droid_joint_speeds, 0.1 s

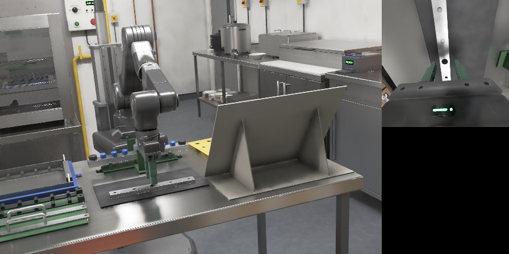R joints 12 61 48 0 71 -89, 711 -201 46, 0 0 -100, -98 21 0, 46. Torso joints 470. Base. Camera 1858 -686 524, -85 47 -26, 50 86 -8

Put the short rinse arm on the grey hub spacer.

[-0.01, 0.08, 0.03, 0.00, -0.10, 0.01, 0.58, -0.001, 0.000, 0.000, 0.00]
